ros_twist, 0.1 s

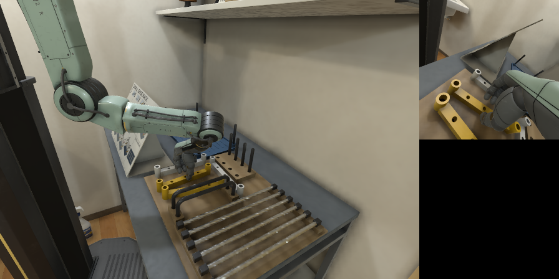R 376 64 53, 0 0 -100, -44 90 0, 31, tips 19 31 149, 31 81 150, 8 81 150, -13 48 80. Base. Camera 365 -568 524, 13 88 -46, 99 -12 5

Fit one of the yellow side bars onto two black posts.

twist: {linear: {x: -0.001, y: 0.000, z: -0.023}, angular: {x: 0.00, y: 0.00, z: 0.00}}
gripper: {position: 0.031}
thumb: {thumb_x: 0.000, thumb_y: 0.000, thumb_z: 0.000}
index: {index_x: 0.000, index_y: 0.000, index_z: 0.000}
middle: {middle_x: 0.000, middle_y: 0.000, middle_z: 0.000}
ring: {ring_x: 0.000, ring_y: 0.000, ring_z: 0.000}
cmd_vel: {linear: {x: 0.000, y: 0.000}, angular: {z: 0.00}}
